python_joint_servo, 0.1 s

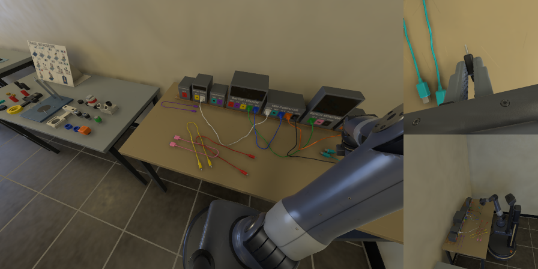R joints 30 31 88 -35 54 86, 431 -332 73, -6 -50 -87, -99 11 1, 11. Torso joints 414. Base. Camera 12 176 593, 58 19 -79, 31 -95 0
arm.servo_j([0.522, 0.548, 1.529, -0.607, 0.943, 1.495])
arm.gripper.move(0.011)
torso.move(0.414)
base.move(0.000, 0.000, 0.000)

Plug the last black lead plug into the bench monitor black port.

arm.servo_j([0.529, 0.477, 1.503, -0.545, 0.924, 1.237])
arm.gripper.move(0.000)
